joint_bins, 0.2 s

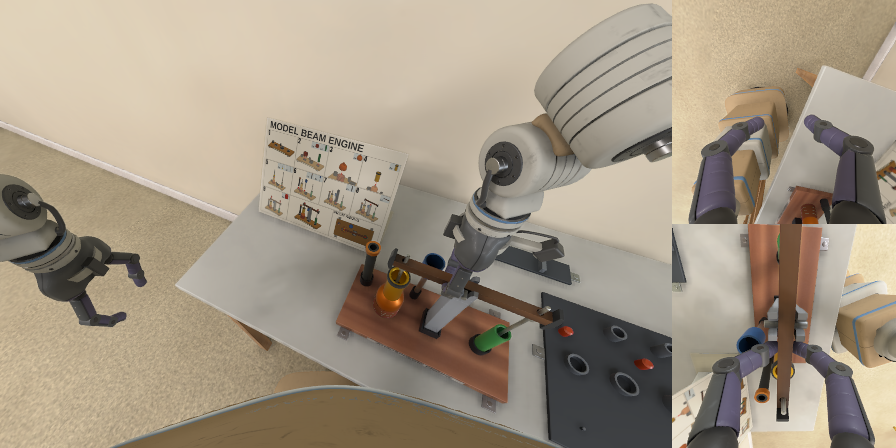R joints 126 24 -113 132 -63 21 41, 279 -187 1006, -3 -2 -100, -90 43 2, 12, tips 0 -13 145, 0 15 146. L joints 123 65 -125 136 -77 6 -27, 268 374 952, 0 0 -100, 100 -8 0, 47, tips 0 32 146, 0 -31 147. Torso joints 522. Base. Head 0 52. Camera 95 1 1385, 62 0 -79, 0 -100 0

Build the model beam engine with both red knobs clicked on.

128 128 128 128 128 128 128 36 128 124 128 128 132 127 128 128 128 128 128 128 128 94 128 128 128 128 128 128 128 128 128 128 128 128
